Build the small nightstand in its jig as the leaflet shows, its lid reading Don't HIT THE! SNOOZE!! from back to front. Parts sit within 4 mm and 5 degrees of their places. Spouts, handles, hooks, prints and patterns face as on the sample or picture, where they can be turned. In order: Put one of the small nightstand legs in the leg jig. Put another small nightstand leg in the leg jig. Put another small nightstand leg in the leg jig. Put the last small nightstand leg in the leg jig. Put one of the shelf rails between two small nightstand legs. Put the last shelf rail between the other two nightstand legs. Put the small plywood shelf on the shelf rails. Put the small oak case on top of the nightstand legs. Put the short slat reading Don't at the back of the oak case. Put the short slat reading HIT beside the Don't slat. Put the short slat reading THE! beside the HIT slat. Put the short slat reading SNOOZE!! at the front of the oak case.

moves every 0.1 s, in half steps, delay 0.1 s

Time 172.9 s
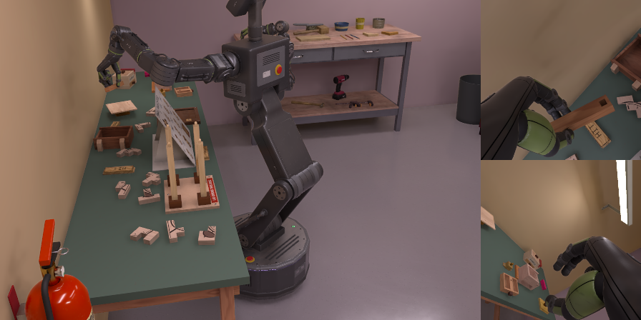C527 R505642905448573544418443498036t515521624i524572625m507573625r490540566l479539559e558689864 L367643720518598498598482491016t515470624i524439626m506439625r490457556l478458551e430615666

B505485560
B506484564
B506484569
B507483573
B507482576
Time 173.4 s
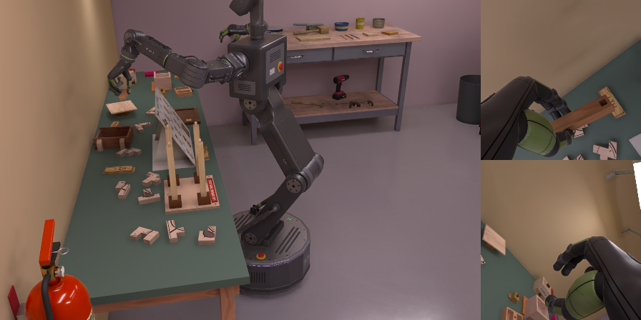C527 R474642905439573530421443478036t515521624i524572625m507573625r490540566l479539559e536689878 L385643693517598502597482515016t515470624i524439626m506439625r490457556l478458551e458615656

B507481578
B507481580
B508481582
B508480583
B507480583
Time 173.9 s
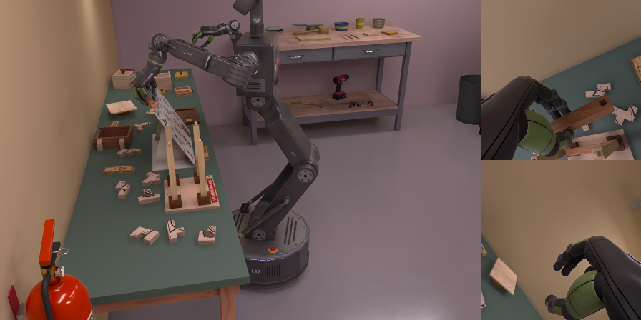C527 R436642895433573510431443455036t515521624i524572625m507573625r490540566l479539559e504689888 L416643666516598508588482544016t515470624i524439626m506439625r490457556l478458551e496615653

B507480583
B508481581
B508481579
B507482576
B506483573
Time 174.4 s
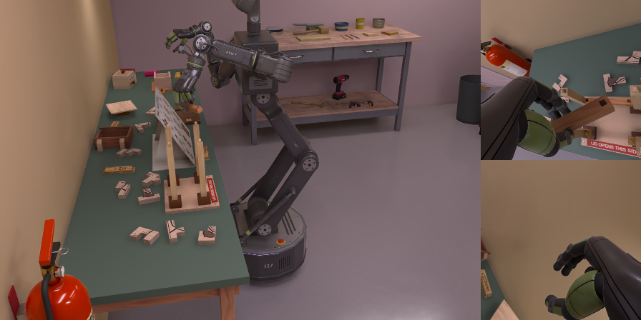C527 R403642875433573489448443436036t515521624i524572625m507573625r490540566l479539559e469689888 L454643650513598512570482569016t515470624i524439626m506439625r490457556l478458551e535615663

B506483569
B506484565
B506485561
B505487555
B504488549
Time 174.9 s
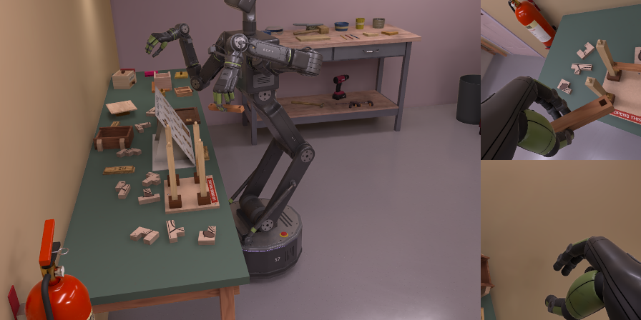C527 R380642849438573472467443424036t515521624i524572625m507573625r490540566l479539559e437689878 L490643646509598515549482585016t515470624i524439626m506439625r490457556l478458551e567615682

B503490543
B503492537
B503493530
B502494523
Li498507498 B501496515
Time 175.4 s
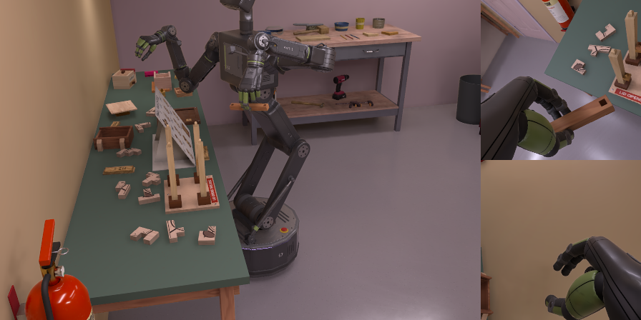C527 R372642834443573464478443421036t515521624i524572625m507573625r490540566l479539559e425689871 L507643647507598516537482591016t515470624i524439626m506439625r490457556l478458551e579615694

B500498508
hold
hold
hold
hold
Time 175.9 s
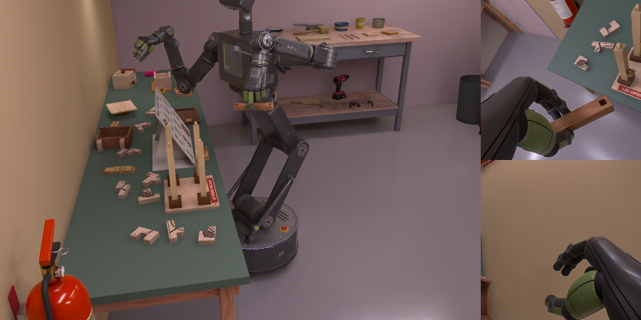C527 R371642832443573463479443420036t515521624i524572625m507573625r490540566l479539559e423689870 L509643648507598516536482592016t515470624i523439626m506439625r490457556l478458551e581615695

hold
L494498498503508499500
L486502493506516499500
L479506489506522499500
L475506484506528499500e443590453
L473508482508532498500e415614444
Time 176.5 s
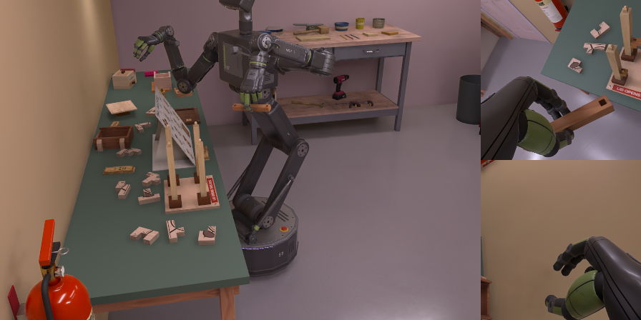C527 R371642832443573463479443420036t515521624i524572625m507573625r490540566l479539559e423689870 L507644646509598519545479587016t515470624i523439626m506439625r490457556l478458551e577620691

L470512483511534498500
L466512487510536499500
L467516492507536500500
L469524499505536503500
L470534506503536507500
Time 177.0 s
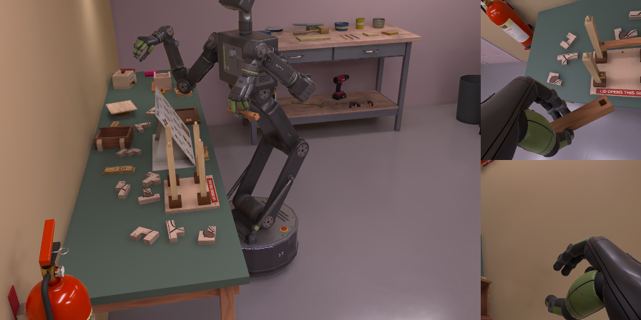C527 R371642832443573463479443420036t515521624i524572625m507573625r490540566l479539559e423689870 L498649641517596523572472563016t515470624i523439626m506439625r490457556l478458551e556640681

L472550517498534513500
L474562528497530519500
L480558535495524518500e550518523
L481550536493518517500e529540521
L484546535495516518500e516560523
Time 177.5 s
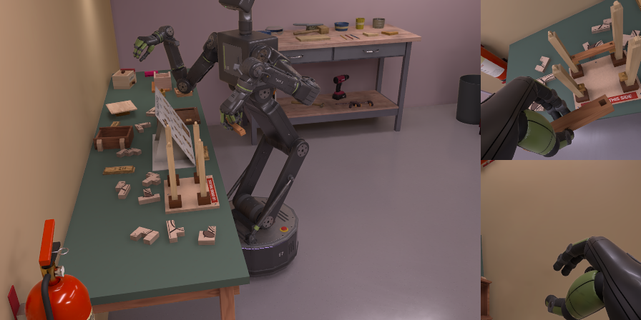C527 R371642832443573463479443420036t515521624i524572625m507573625r490540566l479539559e423689870 L491663646511598518589482542016t515470624i523439626m506439625r490457556l478458551e563644684

L483558537494518520500e509582530
L480574545493520522500
L472582546494522524500
L462580540494522524500
L447570525495518518500
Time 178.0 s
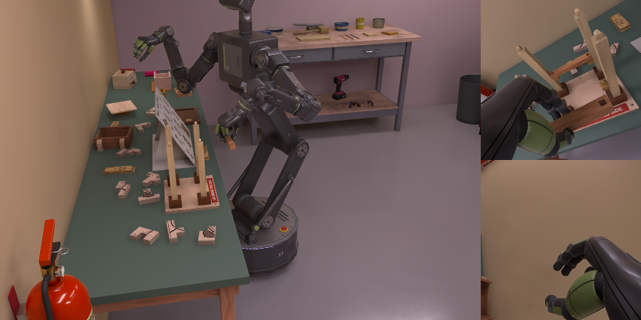C527 R371642832443573463479443420036t515521624i524572625m507573625r490540566l479539559e423689870 L485681656494599512597503526016t515470624i523439626m506439625r490457556l478458551e566666694

L436554510496514509500
L436538499498508503500
L448524495500504500500
L469512496500502500500
hold
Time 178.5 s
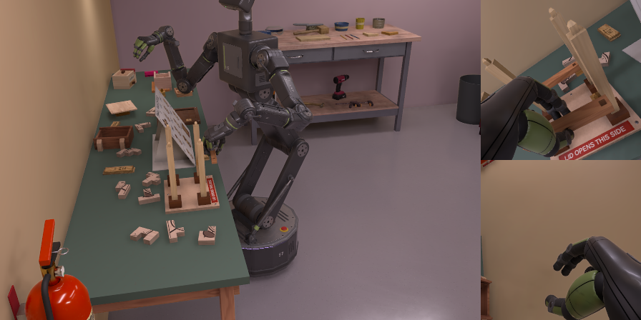C527 R371642832443573463479443420036t515521624i524572625m507573625r490540566l479539559e423689870 L469695659487599511598512514016t515470624i523439626m506439625r490457556l478458551e557675695

hold
hold
hold
hold
hold
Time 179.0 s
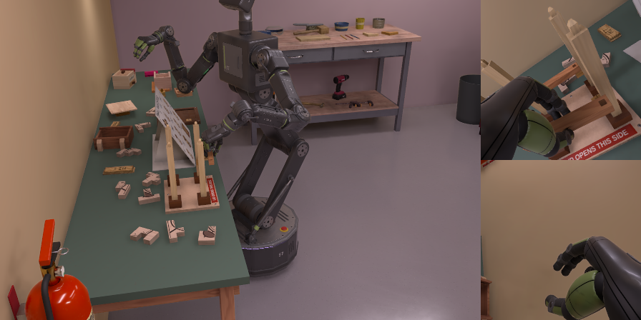C527 R371642832443573463479443420036t515521624i524572625m507573625r490540566l479539559e423689870 L468696659486598511598512514016t515470624i523439626m506439625r490457556l478458551e556675695

L503498499
hold
hold
hold
L490508501501498496500
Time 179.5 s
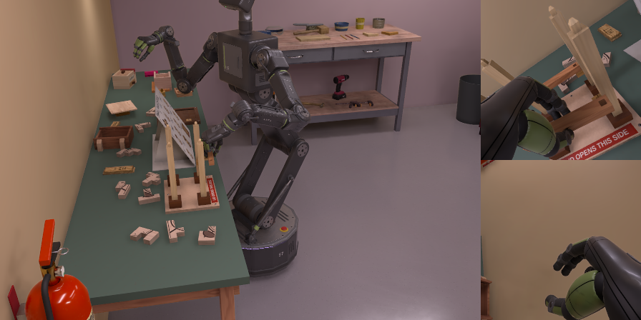C527 R371642832443573463479443420036t515521624i524572625m507573625r490540566l479539559e423689870 L468696658486598511598512514016t515470624i523439626m506439625r490457556l478458551e556675695

L479516498501498491500
L484512499
hold
hold
hold
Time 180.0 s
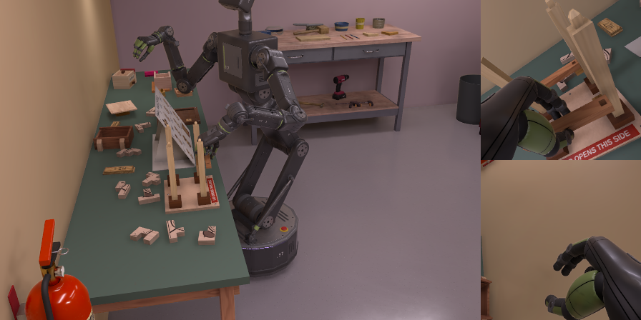C527 R371642832443573463479443420036t515521624i524572625m507573625r490540566l479539559e423689870 L464699658490599511599508515016t515470624i523439626m506439625r490457556l478458551e552675694

hold
L497500501501500498500
L493502500501502498500
L491500499501504498500
L491498499500506500500
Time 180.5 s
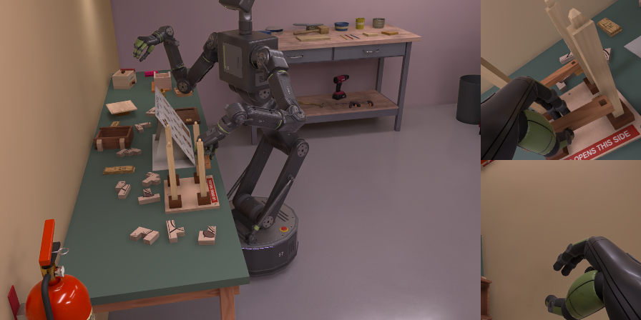C527 R371642832443573463479443420036t515521624i524572625m507573625r490540566l479539559e423689870 L464699658491599512599507514016t515470624i523439626m506439625r490457556l478458551e551675693

L494498498
L498498496498502499500
L501498496
L501498496
L496496495500498500500
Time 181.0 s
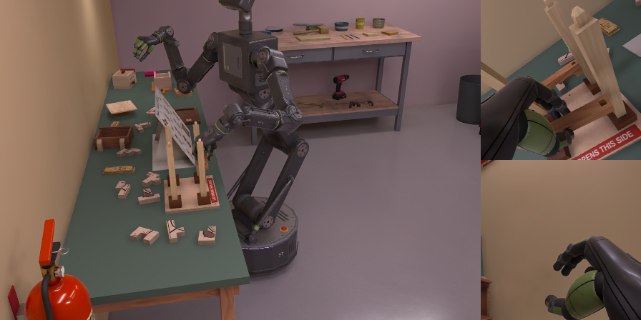C527 R371642832443573463479443420036t515521624i524572625m507573625r490540566l479539559e423689870 L462699657492599512599506511016t515470624i523439626m506439625r490457556l478458551e548675692

L489496498502494501500
L487498498499492502500
L487498498499492502500
L487498501500492500500
L489500502500492500500
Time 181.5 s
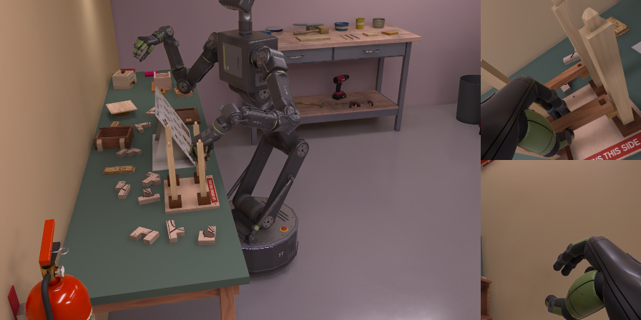C527 R371642832443573463479443420036t515521624i524572625m507573625r490540566l479539559e423689870 L459699656491599511598507518015t515470624i523439626m506439625r490457556l478458551e546675692

L495502504500494500500
L498506506
L501510503
L501512503
L502512504
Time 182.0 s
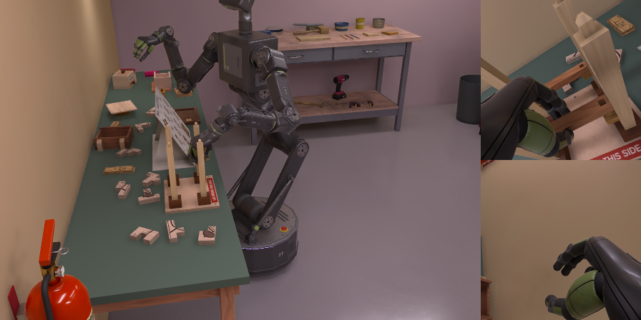C527 R371642832443573463479443420036t515521624i524572625m507573625r490540566l479539559e423689870 L457701656490599511598507521015t515470624i523440626m506439625r490457556l478458551e546676693

hold
hold
hold
L502506504t502481494i499510496m500507497r500500501l500500501
L502510504t503471489i498515494m499512495
L502514504t504470488i498516494m499513495
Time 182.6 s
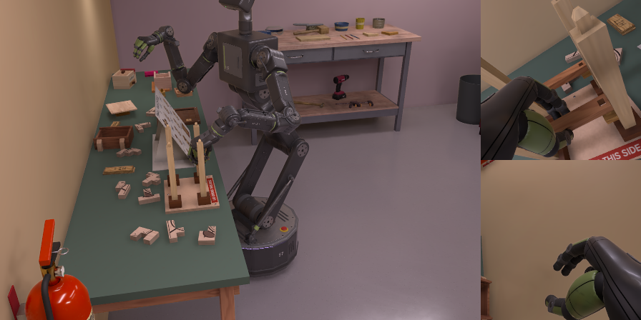C527 R371642832443573463479443420036t515521624i524572625m507573625r490540566l479539559e423689870 L457702656490599511598507521014t514469624i524440625m506439624r490457556l478458551e546677693

L502514504r500500499
L502514504
L502514504m500513494
L502514504
L502514504
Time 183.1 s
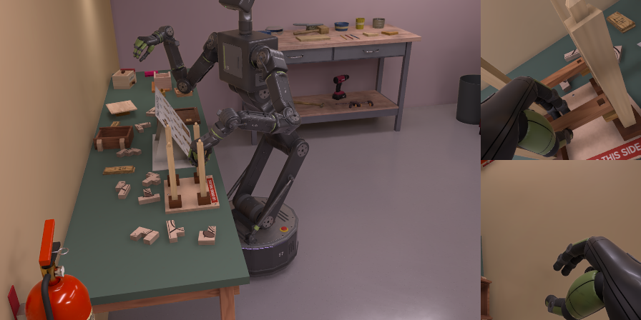C527 R371642832443573463479443420036t515521624i524572625m507573625r490540566l479539559e423689870 L457704656490599511598507521014t514469624i525440625m507439625r490457556l478458551e546677694

L502514504
L502516504
L502496504500500500500
hold
Lt505470488l501500499
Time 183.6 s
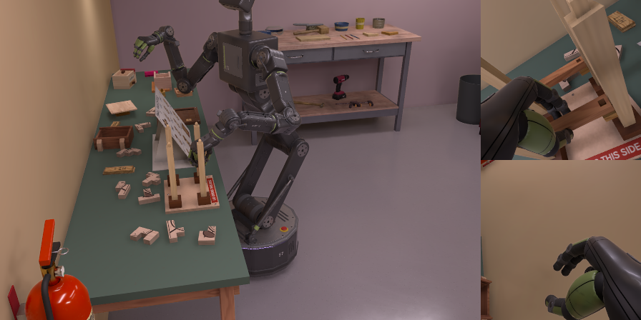C527 R371642832443573463479443420036t515521624i524572625m507573625r490540566l479539559e423689870 L457705656490599511598508521014t514469624i525441625m507439625r490457556l478458551e546678694

L502500501
hold
hold
L502502504501502498500t505467486i496517493m498514493
L501504506501504498500t506466484i496518492m498515492
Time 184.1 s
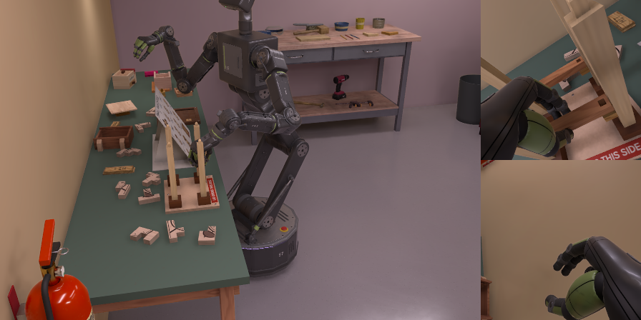C527 R371642832443573463479443420036t515521624i524572625m507573625r490540566l479539559e423689870 L458705656490599511598507520014t514469624i524440625m506439625r490457556l478458551e546678694

L501506506t506465484
L501508506m500515493
L501508506
hold
hold
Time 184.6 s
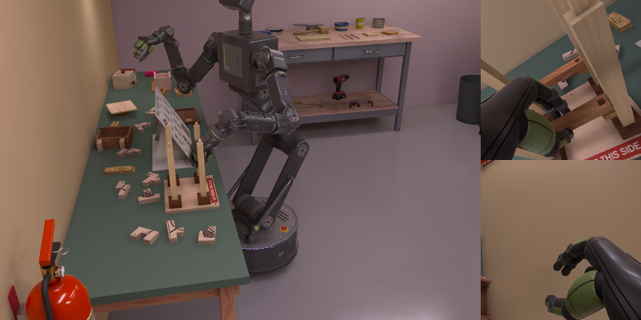C527 R371642832443573463479443420036t515521624i524572625m507573625r490540566l479539559e423689870 L457705656490599511598507519013t515469624i525440625m507439625r490457556l478458551e546678694

L502512508
L501514510
L501516513
L501520513
hold
Lt505466484m498516492
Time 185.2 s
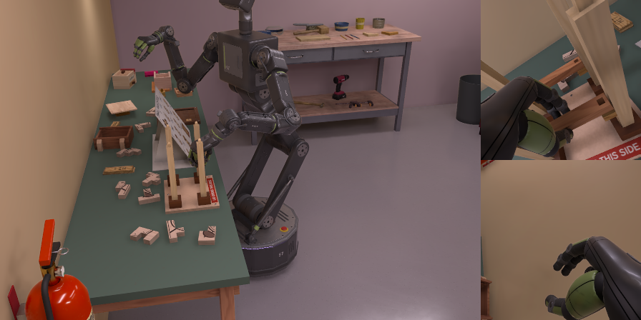C527 R371642832443573463479443420036t515521624i524572625m507573625r490540566l479539559e423689870 L457705657490599510598508520013t514468624i525440625m507439625r490457556l478458551e546678694

hold
hold
hold
L503512507
hold
L502514504
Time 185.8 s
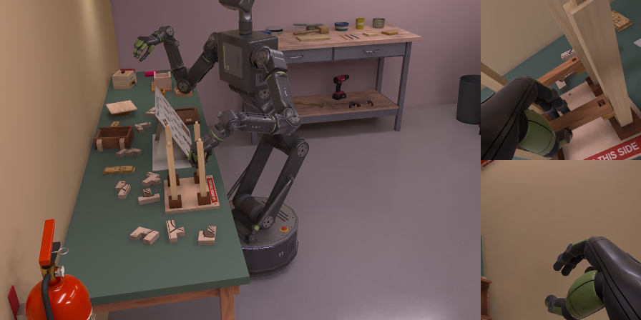C527 R371642832443573463479443420036t515521624i524572625m507573625r490540566l479539559e423689870 L457706657490599511598507519013t513468624i524440625m504439624r490457556l478458551e546678694

L502516504
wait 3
L503516502
hold
hold
L503516502
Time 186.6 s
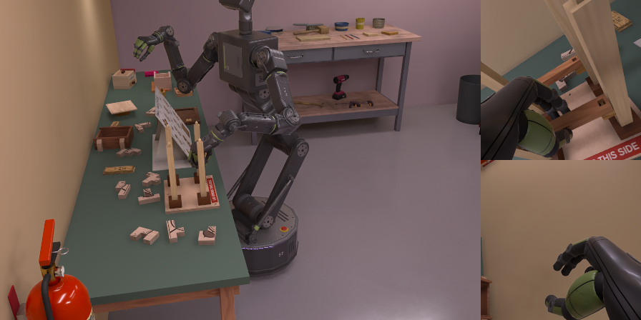C527 R371642833443573463479443420036t515521624i524572625m507573625r490540566l479539559e423689870 L457707657490599511598507519013t514468624i525440625m504439624r490457556l478458551e546678694

hold
hold
L504516501
hold
hold
L503516499t505467485i496520492
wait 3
L503510502t503471488i495517493m501514494
L503506502t503475490i495516494m501512495
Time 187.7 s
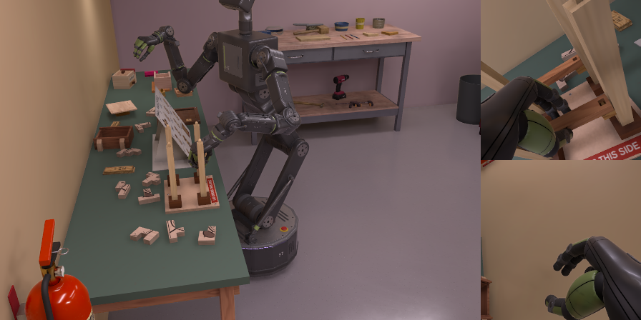C527 R371642833443573463479443420036t515521624i524572625m507573625r490540566l479539559e423689870 L457707657490599511598507519013t514468624i526440625m504439624r490457556l478458551e546678694

L502502501t502477492i496515495m501511496
L502498501t502479493i497514495m500510496
L503496502t502481493i498513495m500509496
Lt502481494m500508497
Li498512496
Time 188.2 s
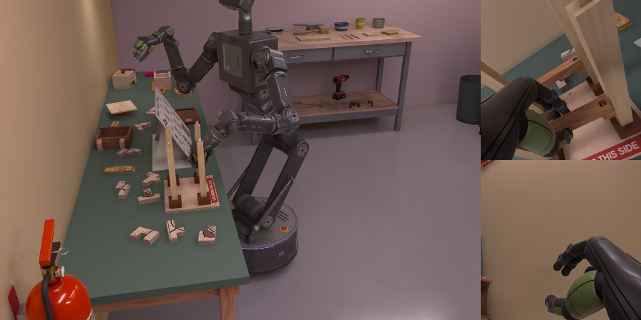C527 R371642832443573463479443420036t515521624i524572625m507573625r490540566l479539559e423689870 L457706657491599511598507519014t514469624i524440626m506439625r490457556l478458551e546678694

L502498501t502482495
Lt501487496i498509497m500506498
Lt500496499i500503499m500502499
Lt500501500i500499500m500499500
Lt500503500i500497500m500497500
Lt500505500i500495500m500495500
Lt501508500i500490499m499492500r500502504l500502504
Lt501505500i500493499m499494500l500501503
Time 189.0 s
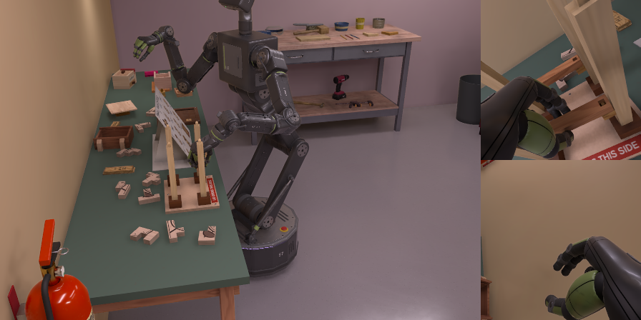C527 R371642832443573463479443420036t515521624i524572625m507573625r490540566l479539559e423689870 L457706657491599511598507519022t514472624i524436626m507435625r490457556l478458551e546678694

Lt501502500r500502507l501502505
Ll500501503
Lr500500504
Lr500500502l500500502
Lr500500502
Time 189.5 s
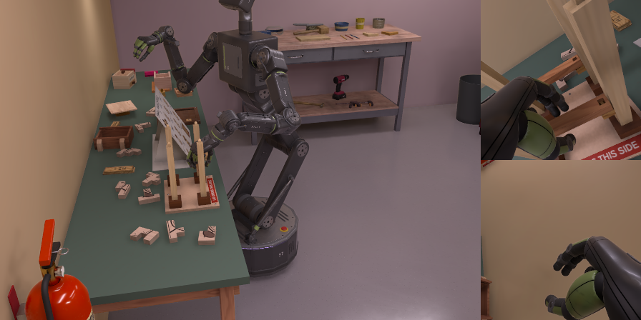C527 R371642832443573463479443420036t515521624i524572625m507573625r490540566l479539559e423689870 L457706657491599511598507519033t515477624i524429625m506429625r490460564l478461557e546678694

Lr500500502l501500502
R501500503t500503500i500497500m499497500 L502494501
R491504503507498500500t500504500i499499500m499499500 L503476502l500500501
R481510504516494501500t500503500i500498500m500497500 L511456502l500500501
R471516507522490503500t500504499i500499500 L533444508
R466522509528490501500t499500500 L561442513
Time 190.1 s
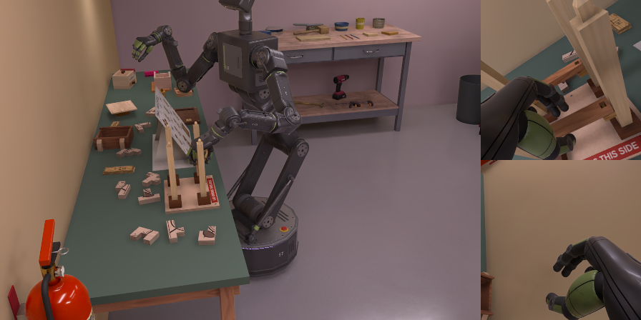C527 R369644832444575466481448417031t515524624i524570625m506571625r490540566l479539559e422688872 L458702657491599511598507519033t515477624i524429625m506429625r490460566l478461559e546676693

R461524508532488502500t500504500i500499500m500499500r500500499 L577448514
R458526509534488503500t500498500i500501500m500501500r499500500 L578458516
R458530509536488504500t500498500i500500501m500500501 L566468512
R458534509535488501500 L549476509
R458540509536488500500i500499500 L527486506
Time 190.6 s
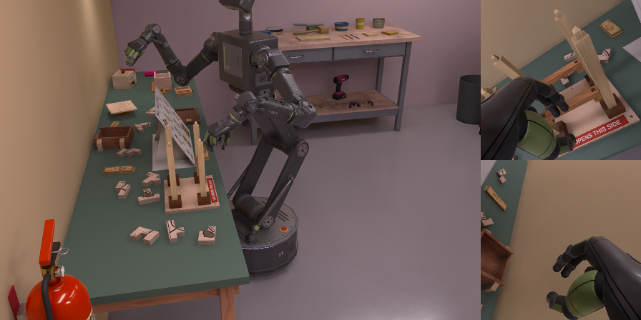C527 R358652835445582484492475403030t515525624i524570625m507570625r490540566l479539560e418679880 L476689660491599511598507519033t515477624i524429625m506429625r490460566l479461559e563671695

R463544509536488500500r501500500e485474512 L509494504
R466548509534488499500
R468552508535488497500
R472558510535490494500
R473562511535490494500
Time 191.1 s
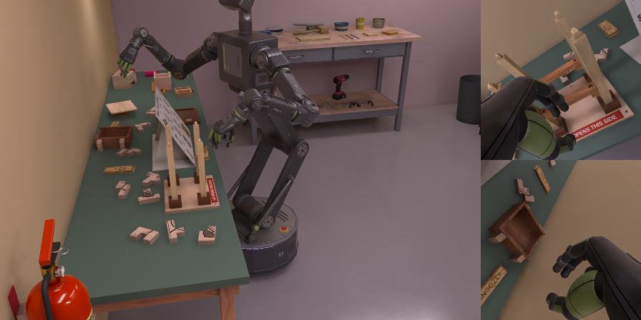C527 R347665838447585506504510401030t515524624i524569625m507569626r490540566l479539560e414672884 L480688660491599511598507519033t515477624i524429625m506429625r490460566l479461559e565670696

R475564510535490494500
R476564511535490494500
R481562514535488494500
R485558519534488496500
R491552525534488496500
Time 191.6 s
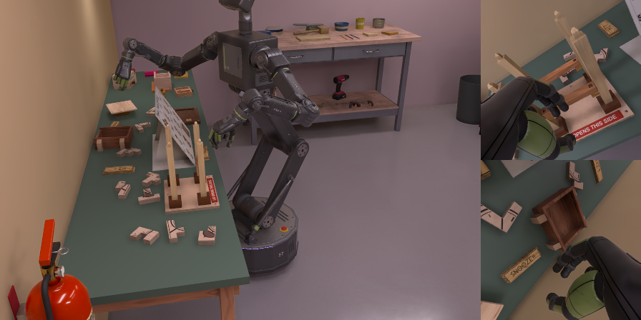C527 R340685842451581531517544412030t515524624i524569625m507569626r490540566l479539560e411667883 L480688660491599511598507519033t515477624i524429625m506429625r490460566l479461559e565670696

R497546529535488494500
R503542535537488495500
R509538542535486497500
R514534545534486496500
R516534549534486496500
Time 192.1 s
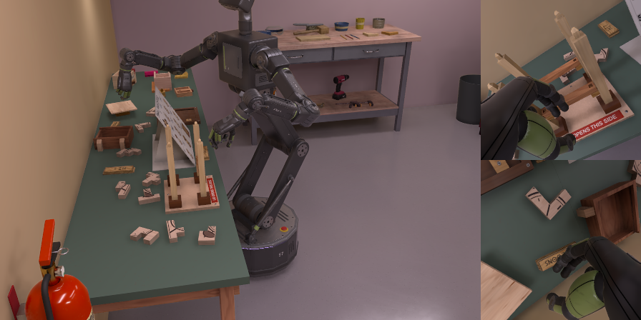C527 R340696851449570549527568432030t515524624i524569625m507569626r490540566l479539560e411666884 L480688660491599511598507519033t515477624i524429625m506429625r490460566l479461559e565670696

R515544553534486496500
R510558554533488498500
R498568547526492500500
R490576537517496504500
R487566523509498504500
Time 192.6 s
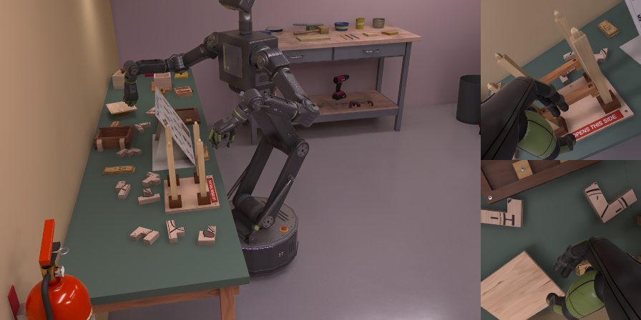C527 R341712866443554563536584460030t515524624i524569625m507569626r490540566l479539560e415668889 L480688660491599511598507519033t515477624i524429625m506429625r490460566l479461559e565670696

R490548515505500503500
R497524508
R501506503
hold
hold
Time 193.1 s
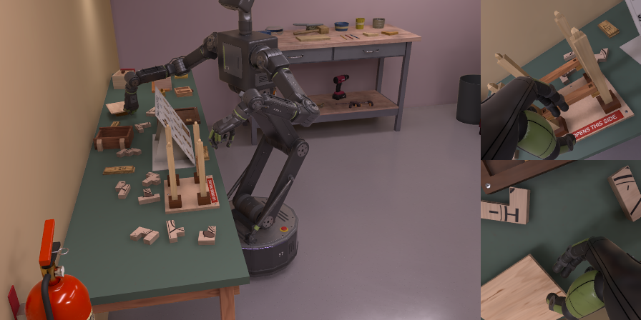C527 R339721869442550565534587463030t515524624i524569625m507569626r490540566l479539560e416670888 L480688660491599511598507519033t515477624i524429625m506429625r490460566l479461559e565670696

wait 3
R501496498
hold
R500498500
hold
hold
R505514503503500502500
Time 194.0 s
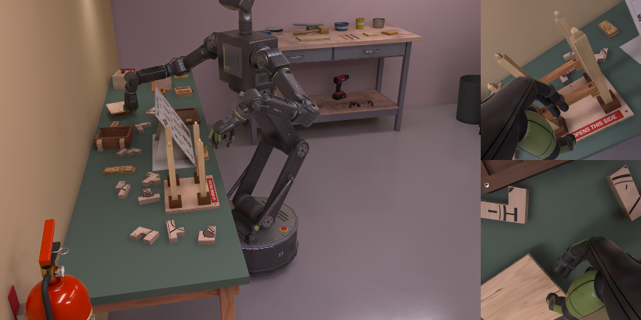C527 R339721868442550564534586463030t515524624i524569625m507569626r490540566l479539560e415670887 L480688660491599511598507519033t515477624i524429625m506429625r490460566l479461559e565670696

R506530509506502506500
R498534521509502508500
R487528530512500510500
R484518528514500512500
R487508520512500510500t500503500i500497500m500497499
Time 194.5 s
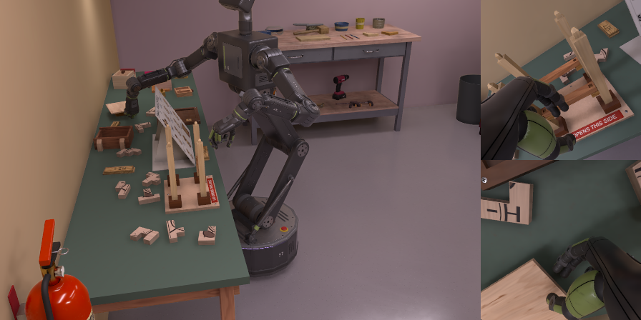C527 R338727872440542568528591469030t515524624i524569625m507569626r490540566l479539560e417672887 L480688660491599511598507519033t515477624i524429625m506429625r490460566l479461559e565670696

R491504511507500507500t501505499m500496498
R497502505504500505500t500503500m500498500
R501500503503500502500t501506499i499497499m500497499r500500499l500500499
R501498503502500501500t500499501i499500500m500500501r499500500l500499500
R502498501t500504499i500497499m500497499r500500499l500500499
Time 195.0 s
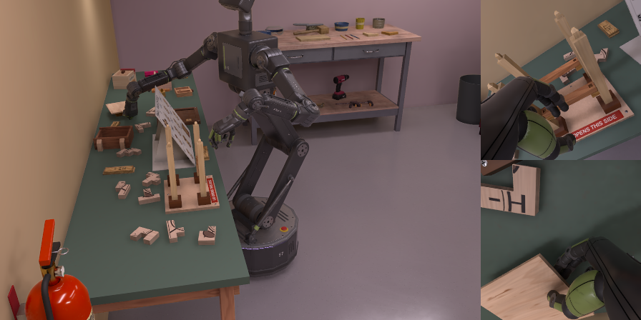C527 R335729875438534571523594475022t515529624i524566625m507566625r490540566l479539559e417673886 L480688660491599511598507519033t515477624i524429625m506429625r490460566l479461559e565670696

R502498501t499502501i501497501m500496501r500500501l500500501
hold
Rt500502501i500497501m500496501
Rt500504500i500494500m500495500
Rt500505500i500493500m500494500
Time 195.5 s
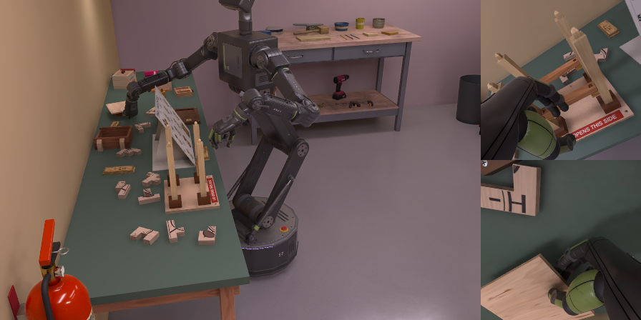C527 R335729875438534571523594475015t515532624i524562626m506561626r490540566l479539560e417673886 L480688660491599511598507519033t515477624i524429625m506429625r490460566l479461559e565670696

Rt500505500i500493500m500494500
Rt500499500i500493500m500494500
Rt501505498i499497498m500497498r500500499l500500499
Rt502516494i498494496m499495496r500500497l500500498
Rt503525490i497492495m499493495l501500497
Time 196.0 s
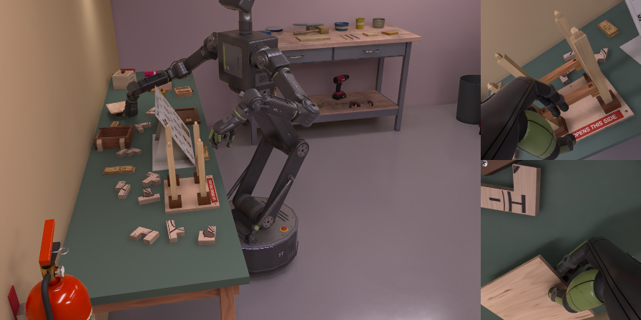C527 R335729875438534571523594475004t515534624i524553626m507554625r490540566l478539559e417673886 L480688660491599511598507519033t515477624i524429625m506429625r490460566l479461559e565670696

Rt503525490i498490496m499490495r500500497
Rt503523491i498489496r500500497l501501497
Rm499489494r500500497
Rr500500497l500500498
Ri497489495r500500497l500500498
